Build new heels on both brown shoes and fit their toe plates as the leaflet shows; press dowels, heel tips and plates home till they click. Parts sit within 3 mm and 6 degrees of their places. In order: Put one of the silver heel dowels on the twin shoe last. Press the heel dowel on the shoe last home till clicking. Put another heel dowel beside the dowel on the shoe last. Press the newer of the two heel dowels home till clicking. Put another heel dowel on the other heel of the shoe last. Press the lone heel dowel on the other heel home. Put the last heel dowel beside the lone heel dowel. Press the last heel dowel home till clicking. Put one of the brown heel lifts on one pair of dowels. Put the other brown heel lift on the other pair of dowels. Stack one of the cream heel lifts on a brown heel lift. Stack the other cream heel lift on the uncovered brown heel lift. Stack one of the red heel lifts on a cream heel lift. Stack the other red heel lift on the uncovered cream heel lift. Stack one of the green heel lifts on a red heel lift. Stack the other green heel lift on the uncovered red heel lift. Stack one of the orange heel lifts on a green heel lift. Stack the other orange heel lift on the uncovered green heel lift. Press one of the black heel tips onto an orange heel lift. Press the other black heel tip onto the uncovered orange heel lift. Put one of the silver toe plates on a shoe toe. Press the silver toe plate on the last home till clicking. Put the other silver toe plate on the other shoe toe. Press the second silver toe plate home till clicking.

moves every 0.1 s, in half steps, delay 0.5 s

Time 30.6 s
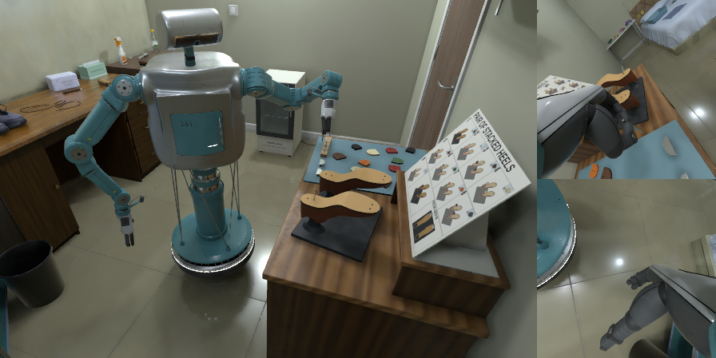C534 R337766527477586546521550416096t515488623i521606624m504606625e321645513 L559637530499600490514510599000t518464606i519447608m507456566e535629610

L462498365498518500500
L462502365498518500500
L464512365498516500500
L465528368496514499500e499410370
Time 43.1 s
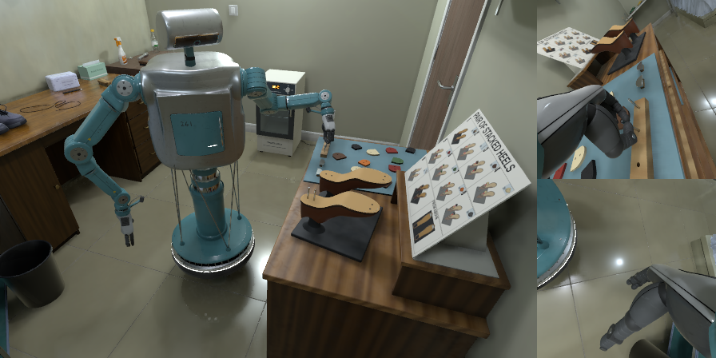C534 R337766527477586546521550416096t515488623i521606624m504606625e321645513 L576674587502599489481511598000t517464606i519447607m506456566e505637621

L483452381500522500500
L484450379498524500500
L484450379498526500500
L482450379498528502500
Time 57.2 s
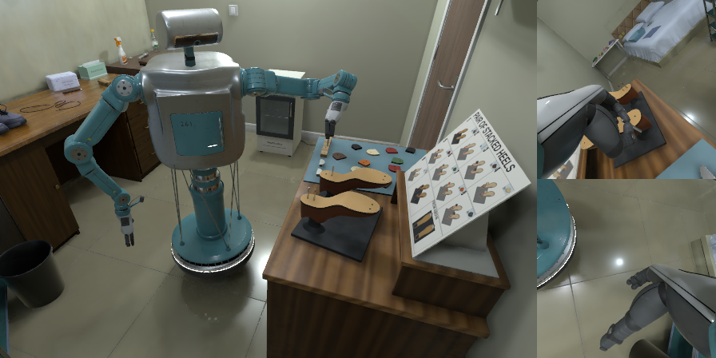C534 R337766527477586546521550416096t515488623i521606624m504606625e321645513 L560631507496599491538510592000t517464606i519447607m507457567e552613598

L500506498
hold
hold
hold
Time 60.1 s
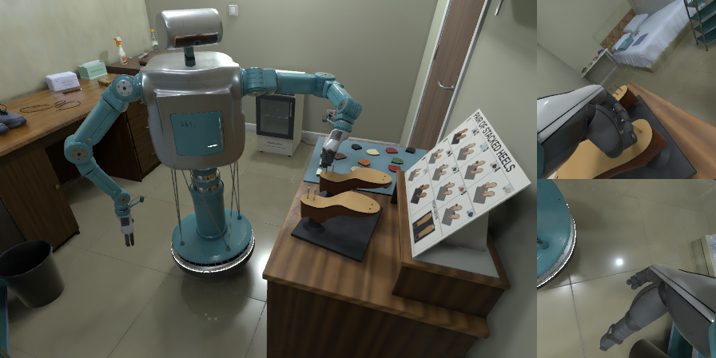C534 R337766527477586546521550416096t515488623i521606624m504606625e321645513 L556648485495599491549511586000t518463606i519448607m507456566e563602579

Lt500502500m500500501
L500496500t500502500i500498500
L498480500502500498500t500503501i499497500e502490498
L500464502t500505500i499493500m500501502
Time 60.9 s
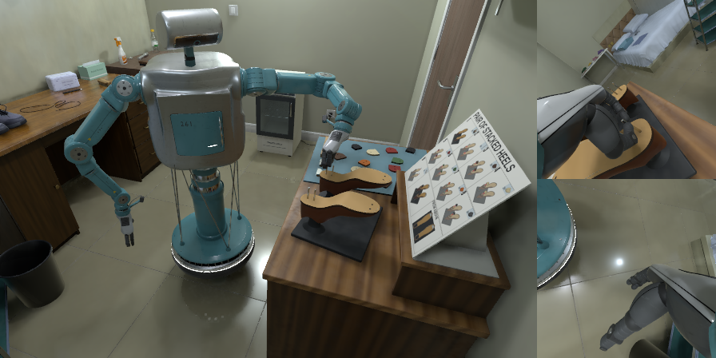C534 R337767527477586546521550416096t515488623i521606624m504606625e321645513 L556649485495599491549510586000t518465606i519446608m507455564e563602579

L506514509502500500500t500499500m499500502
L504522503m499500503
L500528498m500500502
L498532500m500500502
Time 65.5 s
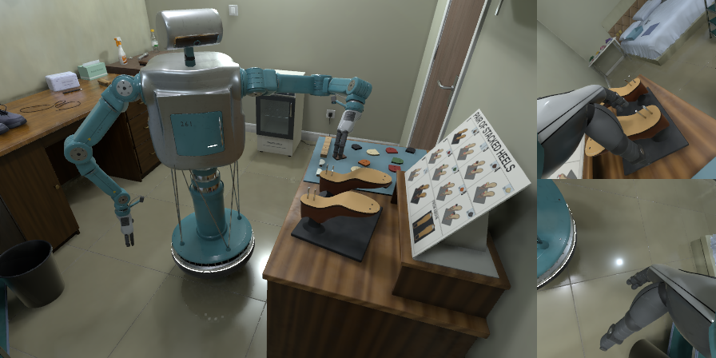C534 R337766527477586546521550416096t515488623i521606624m504606625e321645513 L572635496497600494534507594092t515507624i524400625m506399625e561604585

L603578535507428497500t500493500i500503500m500503499
L600588520505432497500t500497500i500503500m500502500
L592592507504442499500t500498500i500502500
L572576497502460498500i500501500
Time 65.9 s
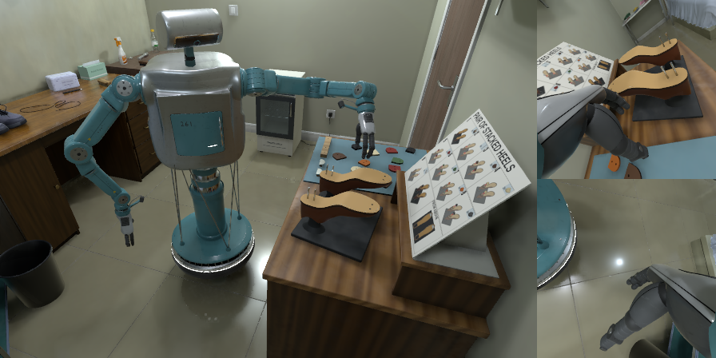C534 R337766527477586546521550416096t515488623i521606624m504606625e321645513 L595644509498600495483505598072t515497625i524410625m506410625e556609593

L548552495503476496500t500498500i500501500m500501500
L523526496501488496500t500493500i500503500m500503500
Lt499500500i499500500m500501500
Lt500501500i500501500m500499500
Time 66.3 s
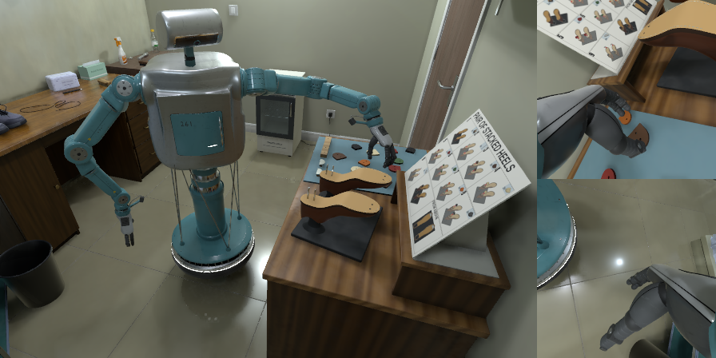C534 R337766527477586546521550416096t515488623i521606624m504606625e321645513 L616660515499600499438500579061t515491625i524414626m506415625e557609593

hold
Lm500499500
hold
hold
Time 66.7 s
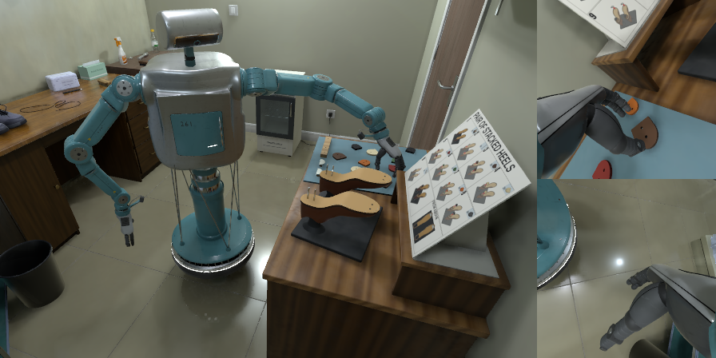C534 R337766527477586546521550416096t515488623i521606624m504606625e321645513 L624670515500600500427500568057t515488625i524416626m506417625e560606585

L502520500500502500500
L502540500500504500500e507490485
L502550500500504500500
L502546500
L500536498
L500526500500502500500
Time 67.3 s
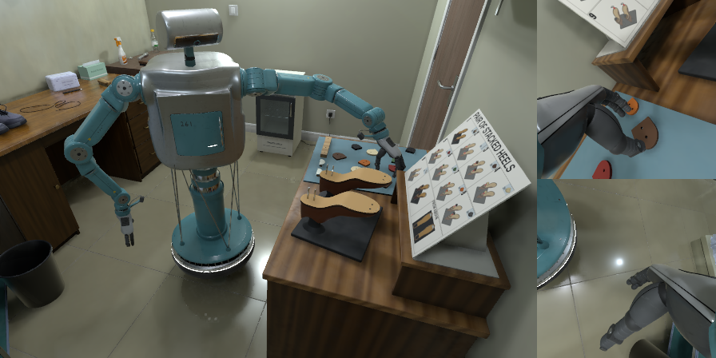C534 R337767527477586546521550416096t515488623i521606624m504606625e321645513 L624670515500600500427500568059t515490625i524416626m506416625e560606585

L500520502
L500514500
hold
hold
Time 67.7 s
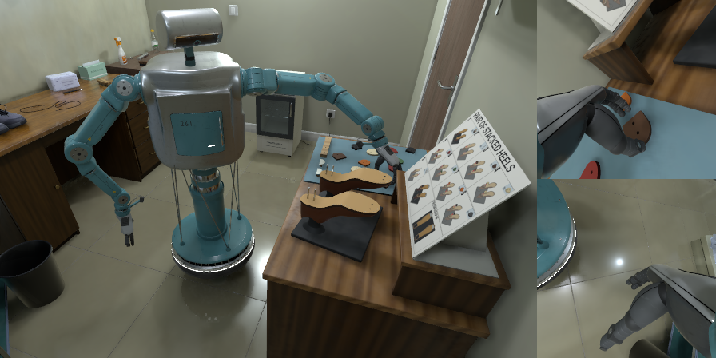C534 R337767527477586546521550416096t515488623i521606624m504606625e321645513 L625680515500600500428500569059t515490625i524416626m506416625e562604581

hold
Lt501495500i500504500m500505500
hold
Li500505500
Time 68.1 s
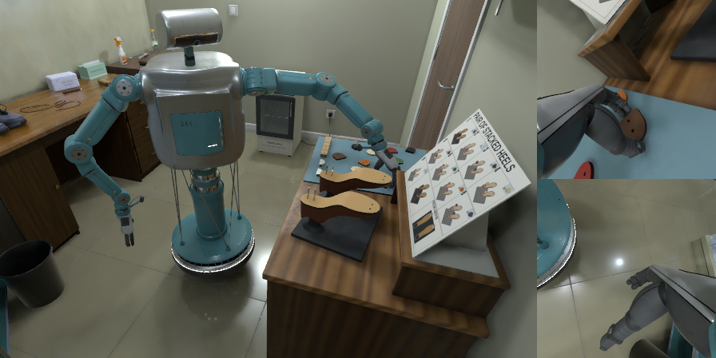C534 R337767527477586546521550416096t515488623i521606624m504606625e321645513 L625683515500600500429500570060t515491625i524416626m506416625e562604579

Li500505500m500505500
Li500505500m500505500
Lt501500500i500505500m500505500
Lt501499500i500501500m501500500
L499506504t501494500i500502500m500501500
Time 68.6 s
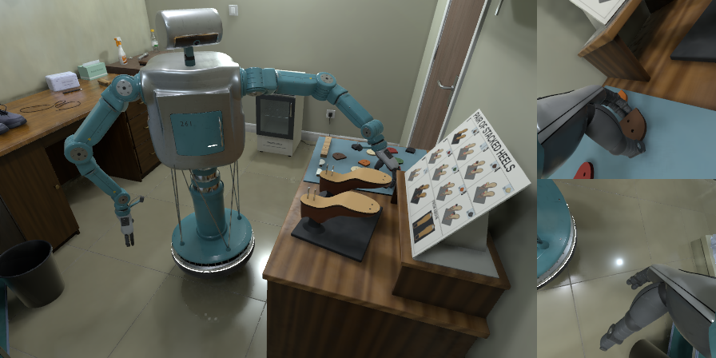C534 R337767527477586546521550416096t515488623i521606624m504606625e321645513 L625683515500600500429500570057t515491625i524419626m506419625e563604578

hold
Lt501493500i499503500m500502500
L500494502i499504499m500503499
L500472502
L486446501
L463428503500498500500
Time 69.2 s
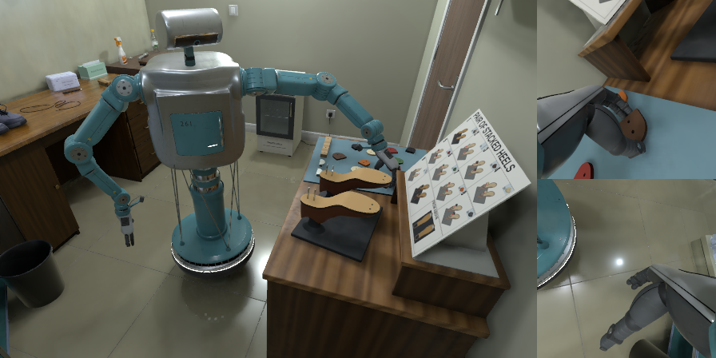C534 R337767527477586546521550416096t515488623i521606624m504606625e321645513 L625683515500600500429501570054t515491624i524423626m507422625e563604578

L445414502500494500500
L434400496500492500500e472526552
L426394480500492500500e482516531
L426396462500492500500e500498502
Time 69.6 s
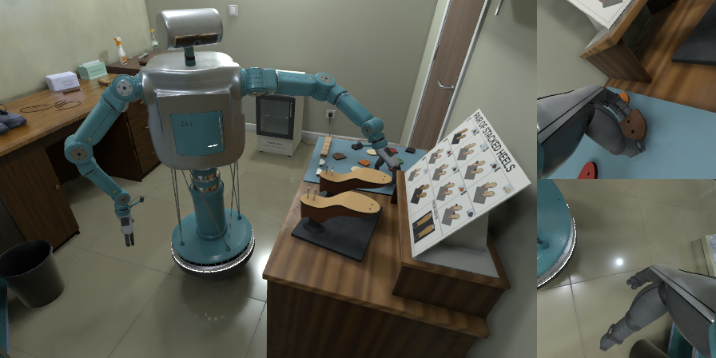C534 R337766527477586546521550416096t515488623i521606624m504606625e321645513 L625679515500600500429500570052t515490625i524423625m506423625e562604580

L427406442502492502500e514482480
L429416424502490502500t500493500i500503500e526468456
L427430411500490502500e532458439
L422446404500490502500
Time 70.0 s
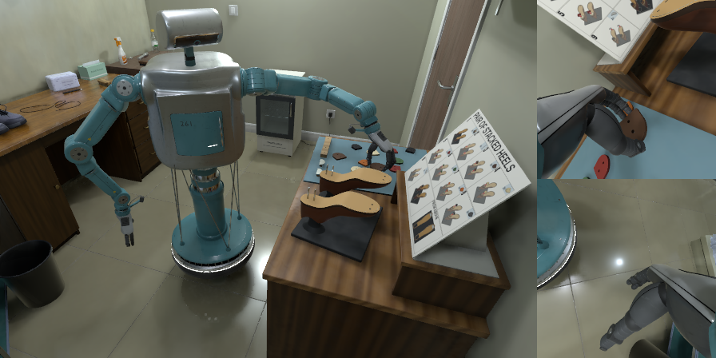C534 R337766527477586546521550416096t515488623i521606624m504606625e321645513 L613660515501600500426501567052t515490625i524423625m506423625e557609592

L419464400500490502500
L417480397500490500500
L418492395500492500500
L416498395500492502500e507436385
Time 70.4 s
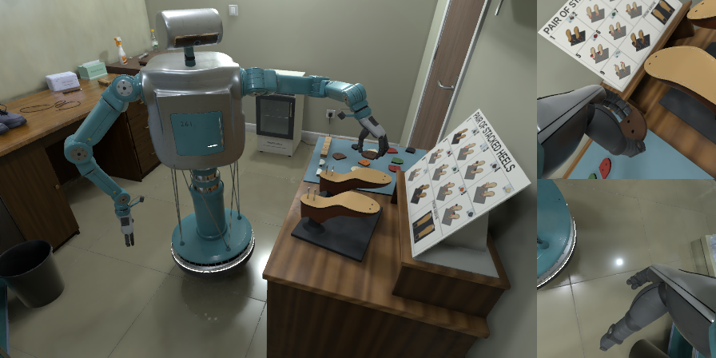C534 R337766527477586546521550416096t515488623i521606624m504606625e321645513 L598641502501600500421501562052t515490625i524423625m506423625e559607589

L416500395500492502500e494442379
L416502395500492500500e478440376
L427500409
L447500435500496500500
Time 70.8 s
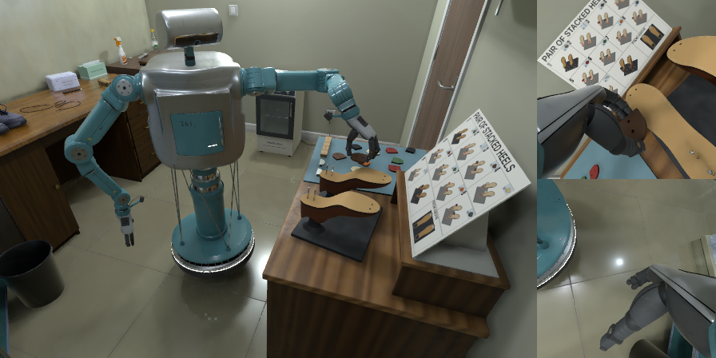C534 R337767527477586546521550416096t515488623i521606624m504606625e321645513 L581635481501600500417501556052t515490625i524423626m506423625e564595572

L468502462
hold
L497500495
hold
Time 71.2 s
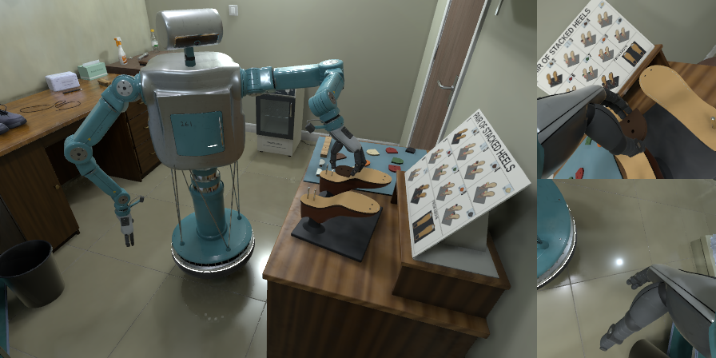C534 R337766527477586546521550416096t515488623i521606624m504606625e321645513 L563635460501600500414500551052t515490625i524423626m506423625e563582547

L500500500
hold
hold
hold
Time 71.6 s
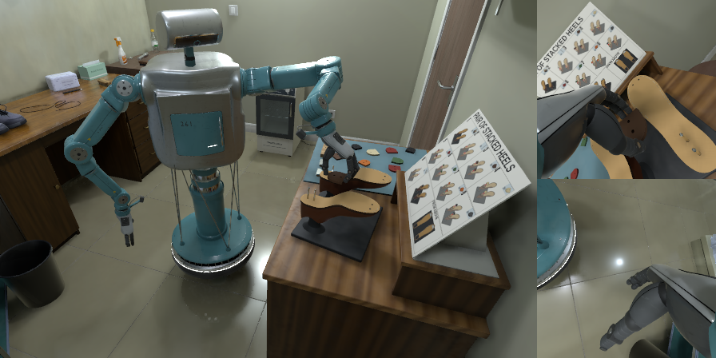C534 R337767527477586546521550416096t515488623i521606624m504606625e321645513 L558635453500600500413500550052t515490625i524423626m506423625e559577535

L477504494
L450508487
L430510481500502500500e478476463
L426510482
L432508483
L444510486
